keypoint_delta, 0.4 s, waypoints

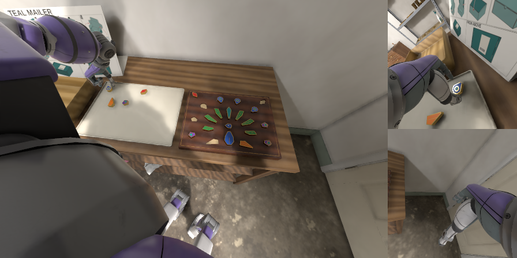R 477 175 -32, 0 100 0, 73 -1 68, 96, tips 15 -12 123, 21 106 124, 4 106 125, -13 107 122. L -449 474 513, 0 100 0, 100 0 4, 31, tips 15 -15 124, 15 -79 126, 6 -43 74, -10 -40 66. Base. Head 37 62. Camera 517, 0 88 47, 100 0 0

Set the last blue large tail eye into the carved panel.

R500500500501500498499500500 L500502500495500500504500501t500497500i500503500m500500500 B500500500 E499500
